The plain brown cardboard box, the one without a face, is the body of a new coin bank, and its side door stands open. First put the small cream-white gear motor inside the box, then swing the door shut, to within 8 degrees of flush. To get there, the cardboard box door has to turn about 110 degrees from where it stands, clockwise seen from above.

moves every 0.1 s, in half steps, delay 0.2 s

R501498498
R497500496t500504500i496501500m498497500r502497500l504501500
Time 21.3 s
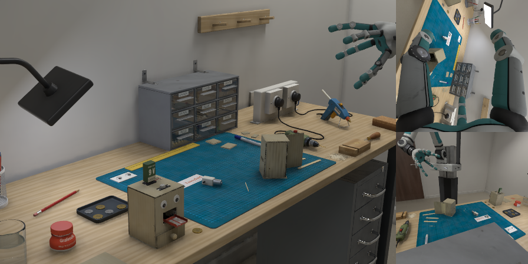C518 R606562619411545494473458587158t500410647i585472647m553573647r447573647l415472647e665459554

R488504492504498497500t500507500i493502500m496494500r504494500l507502500
R477508488505498494500t500510500i491503500m494492500r506492500l509503500
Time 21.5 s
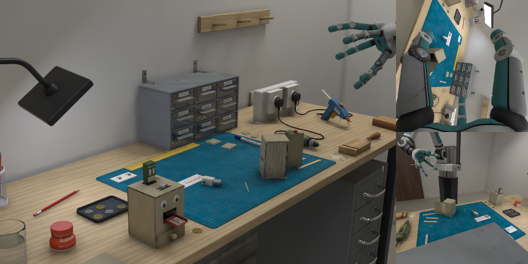C518 R606562619411545494473459587158t500411647i584472647m552572647r448572647l416472647e665459554

R465510485506496492500t500510500i491503500m494492500r506492500l509503500
R455514482509496491500t500508500i490503500m494492500r506492500l510503500
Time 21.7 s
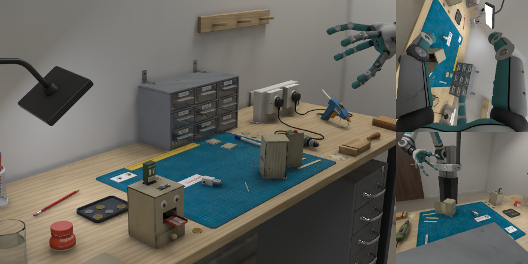C518 R603564618412547494472458586149t500418647i578474647m548567647r452567647l422474647e664459553

R445520477510494489500t500506500i490503500m494492500r506492500l510503500
R434524471511492488500t500505500i490504500m494491500r506491500l510504500
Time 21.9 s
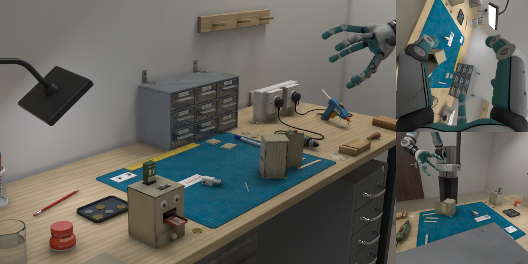C518 R600565617413549494469457585139t500423647i574476647m546563647r454563647l426476647e663459553

R424528469513492484500t500506500i490504500m494491500r506491500l510504500
R418532468513492482500t500507500i490504500m494491500r506491500l510504500
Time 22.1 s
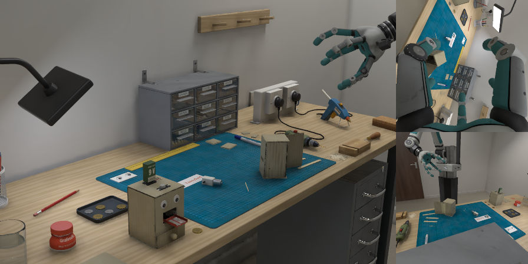C518 R591568614416555494464454581126t500427647i566478647m541556647r459556647l434478647e658458551

R416532467515492483500t500507500i489503500m493491500r507491500l511503500
R415534468515492483500t500508500i489503500m493491500r507491500l511503500
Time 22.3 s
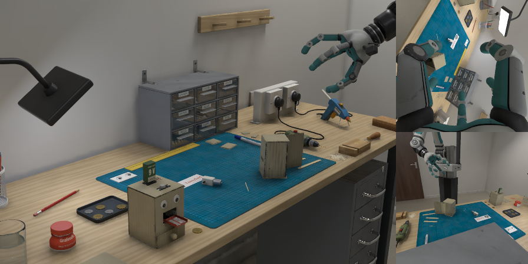C518 R584571612420559494460453579117t500430647i562480647m538552647r462552647l438480647e656458551

R417538469516492481500t500508500i489503500m493491500r507491500l511503500
R417542474516490481500t500509500i490503500m494491500r506491500l510503500
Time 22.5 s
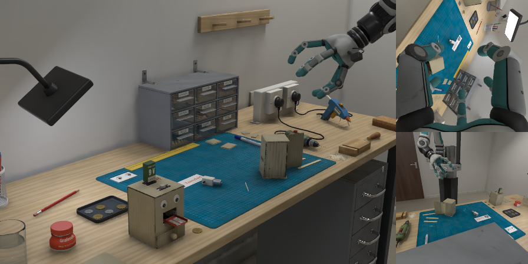C518 R575575608424565495454452575105t500435647i555482647m534547647r466547647l445482647e651459550

R418546477516490481500t500508500i495502500m497496500r503496500l505502500
R420552480516492481500t500509500i496501500m497497500r503497500l504501500
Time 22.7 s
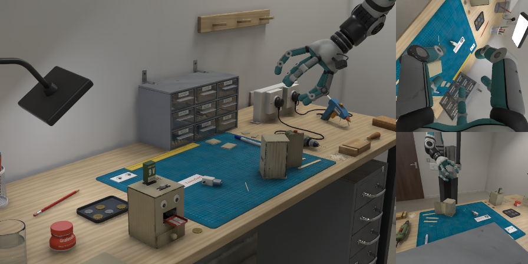C518 R563581605430572496446451569090t500442647i547484647m529540647r471540647l453484647e643461550

R424556482516492481500
R428560486516490481500t500505500
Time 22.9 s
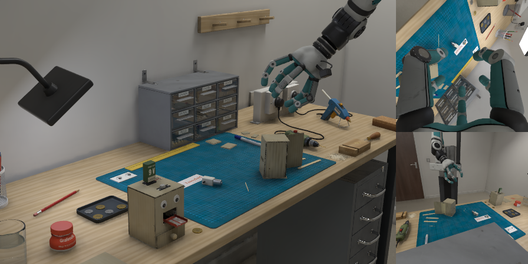C518 R556586604434575498442452566084t500446647i545485647m528539647r472539647l455485647e640462550

R430564492517490479500t500501499i498501499m499498499r501498499l502501499
R433568495517490479500t500506499i492503498m495493498r505493498l508503498
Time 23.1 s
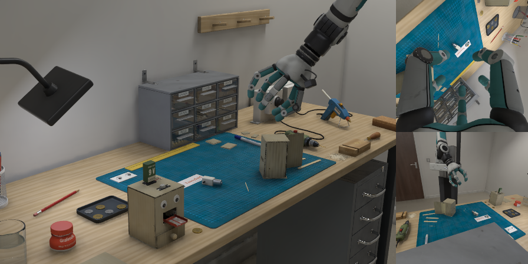C518 R546594602442581500435453559079t500450647i544485647m527538647r473538647l456485647e630468552

R437572497516490481500t500502500i500501500m500499500r500499500l500501500
R443574503516492481500t500503500i497501500m499498500r501498500l503501500
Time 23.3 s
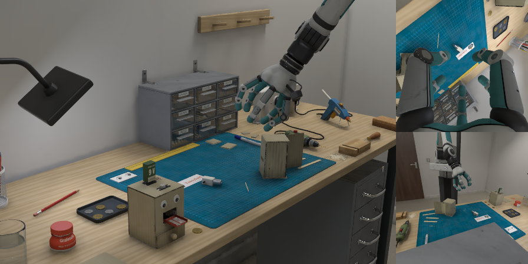C518 R539602602449586503429455554074t500452646i542486646m525536646r475536646l458486646e622473553

R448574505515492483500i504499501m503503501r497503501l496499501
R456568507514492485500
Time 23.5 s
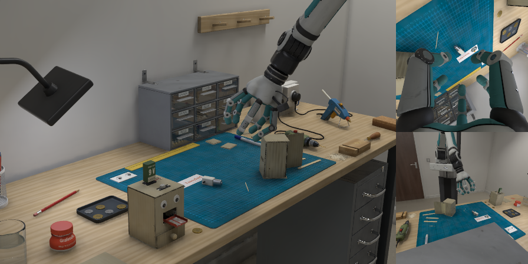C518 R534609602453588505425457550071t500454646i540487646m525534646r475534646l460487646e618476554

R465562507513494487500i503499500l497499500
R474550507510496489500
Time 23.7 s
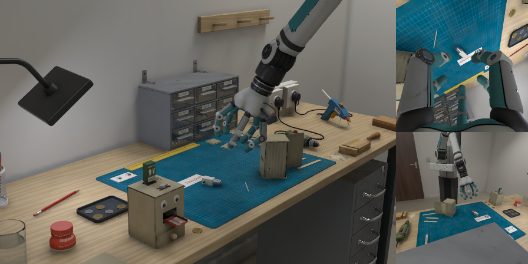C518 R527619604460591510420460544074t500455646i542487647m526536647r474536647l458487647e608487556

R480540508509496491500
R487530507507496495500
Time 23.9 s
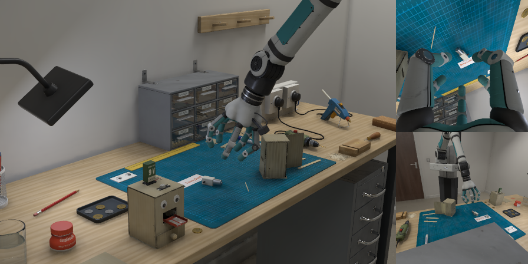C518 R524624604463592512417462542075t500455646i543486647m527536647r473536647l457486647e606490556

R492520503504498497500
R496508500
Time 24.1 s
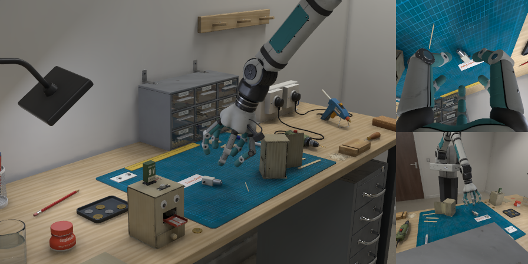C518 R522629606466593514415464539075t500455646i543486646m527537647r473537647l457486646e602497557

R501502498501500498500
hold
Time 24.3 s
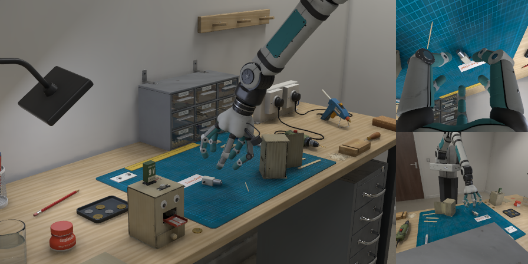C518 R521630606467593514415464539075t500455646i543486646m527537647r473537647l457486646e601498557

R503498499
hold
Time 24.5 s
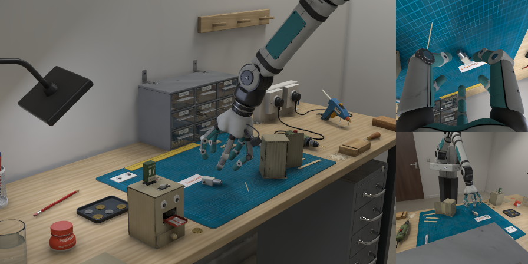C518 R521630606467593514415464538075t500455646i543486646m527537647r473537647l457486646e601498557

hold
hold
hold
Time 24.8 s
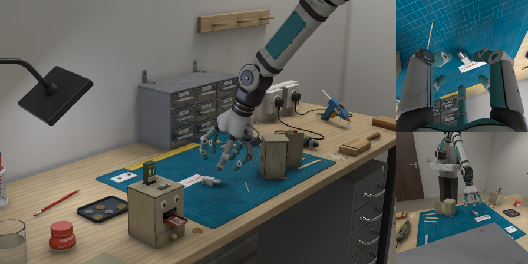C518 R521630606467593515415464539075t500455646i543486646m527537647r473537647l457486646e601498557

hold
R504494497
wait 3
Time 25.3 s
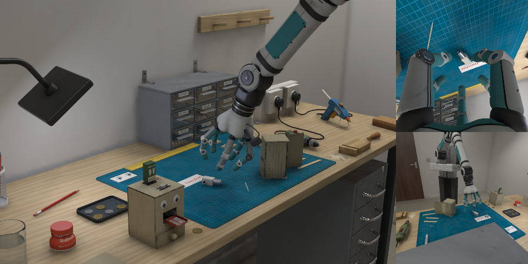C518 R521630606467593515415464539075t500455646i543486646m527537647r473537647l457486646e601498557

R499506497t500502500i498500500m498498500r502498500l502500500
R497516496t500505500i495501500m496495500r504495500l505501500
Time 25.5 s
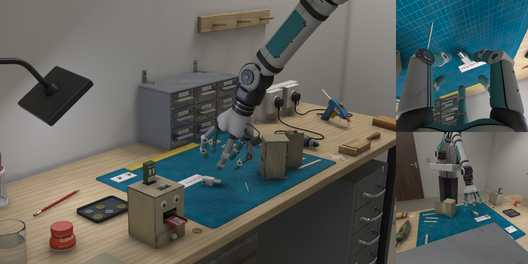C518 R521630606467593515415464539075t500455646i543486646m527537647r473537647l457486646e601498557

R496524494t500508500i492503500m494493500r506493500l508503500
R496530494500498500500t500510500i490503500m494491500r506491500l510503500
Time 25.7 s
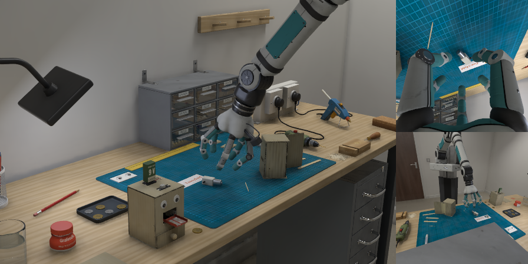C518 R521631606467593515415464539073t500456646i543486646m526536647r474536647l457486646e600499557

R495534493t500511500i489504500m493491500r507491500l511504500
R494534495t500505500i495501500m497495500r503495500l505501500
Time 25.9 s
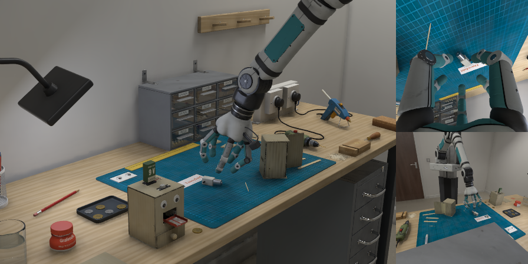C518 R520634605467593514415464538062t500461646i538488647m523531647r477531647l462488647e599502557

R496530494t500505500i495502500m497496500r503496500l505502500
R500526496t500502499i497501499m497496498r503496498l503501499
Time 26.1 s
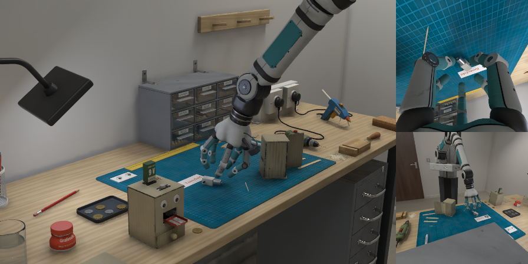C518 R520637605468594514414465538052t500466646i533489647m520527647r480527647l467489647e599504558

R501516498t500506498i492503497m494492496r506492496l508503497
R503512499t500501500i498500500m500499500r501500500l502501500
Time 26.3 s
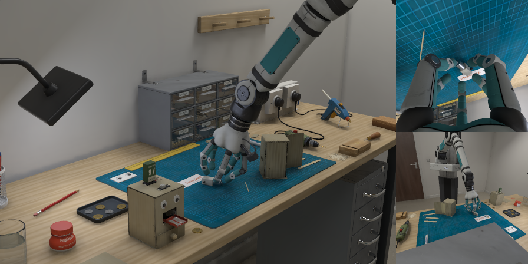C518 R519642604468594514414465538044t500470646i530490647m518524647r482524647l470490647e597508558

R501504498t500502500i497501499m498498499r502498499l503501499
R501502498t500498502i502499502m502502502r498502502l498499502
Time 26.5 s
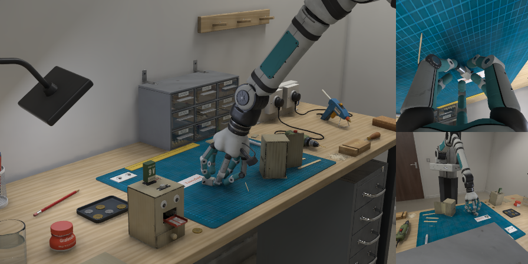C518 R519644604467593514415465538035t500473645i526492645m515520645r485520645l474492645e597509558

R501502498t500502501i498501501m499499501r501498501l502500501
R503502499t500504500m499498501l502501501
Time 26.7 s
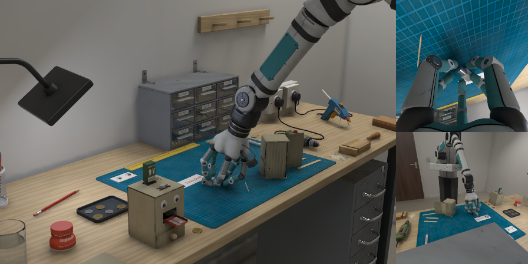C518 R519644604467593514415464538036t500473646i526491645m515520645r485521645l474492645e597509558

R503502499t500505500i496502500m498497500r502497500l504502500
R503502499t500505500i495502500m500501500r500501500l505502500
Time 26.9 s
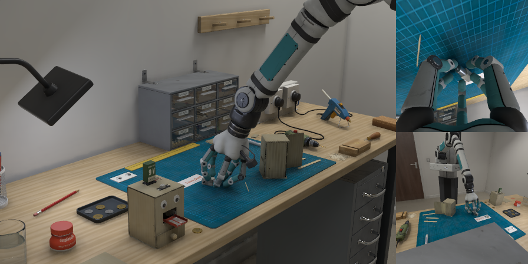C518 R519645604467593514415464538036t500474646i526492647m515521646r485521646l474491647e596510558

R504502497t500504500i495501500m500501500l505501500
Rt500499500i495501500l505501500
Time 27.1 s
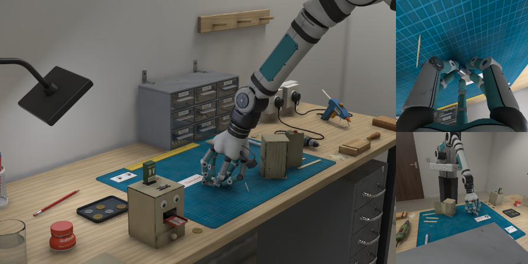C518 R519645605467593514415464538033t500476646i524492647m515520647r485520646l476492647e596510558

Ri495501500l505501500
R501502498i495502500l505502500
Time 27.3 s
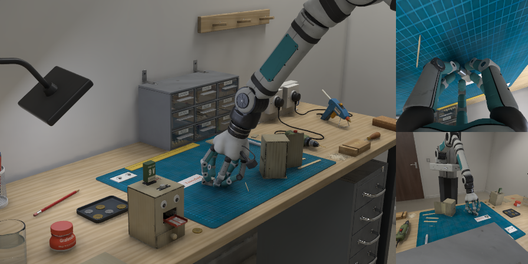C518 R519645604467593514415464538034t500478647i521493647m516521647r485521647l479493647e596510558

Ri495502500l505502500
Ri495502500l505502500
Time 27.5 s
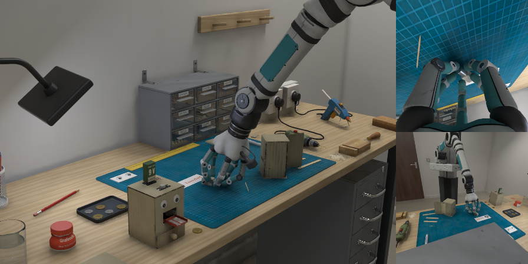C518 R519645605467593514415464538034t500477646i518494647m516521647r485521647l482494647e596510558

R504500497i495502500l505502500
R504496497t500499501i498501499r500499500l502501499
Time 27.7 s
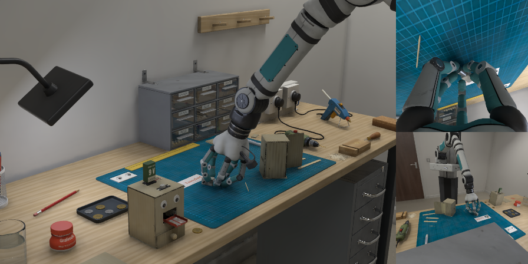C518 R519645605467593514415464538034t500477646i515495647m516521647r485521647l485495647e596510558

R503494499t500504498i493502495m495494497r504494497l507502495
R503492499t500508496i487504491m492490494r508489494l513504491
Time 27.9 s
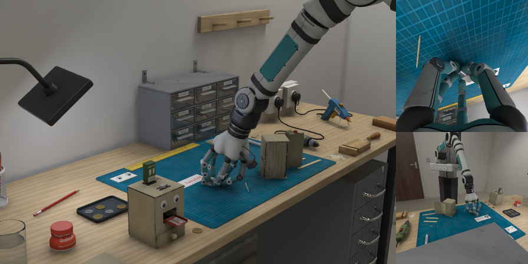C518 R519645604467593514415464538035t500477646i514496648m516521647r485521647l486496648e596510558

R501492498t500510495i484505490m490487492r510487492l516505490
Ri485504491m491490494r508491495l516504491
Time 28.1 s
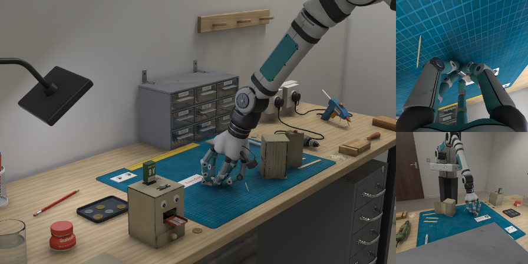C518 R519645605467593514415464538031t500479646i513496647m515519646r485519646l486496647e597509558

Ri485503491m491493495r509493495l516502491
R503496499t500506497i484502491m491495496r509495496
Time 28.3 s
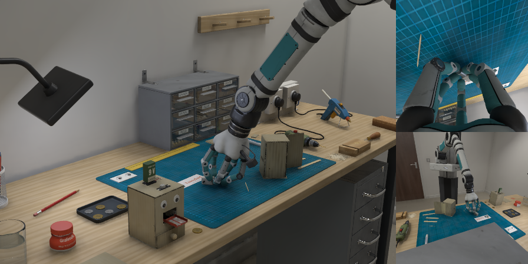C518 R519644604467593514415464538026t500480645i513497646m514516645r486516645l487497646e597509558

R503494499i484501491
R503486499502500501500l516501491
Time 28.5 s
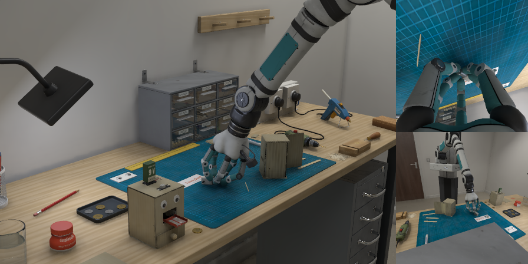C518 R519644604467593514415464538025t500481644i513498646m514515644r485516644l487498646e597509558

R505476498504498502500
R511464496505496503500m490496496r510495496l517500491
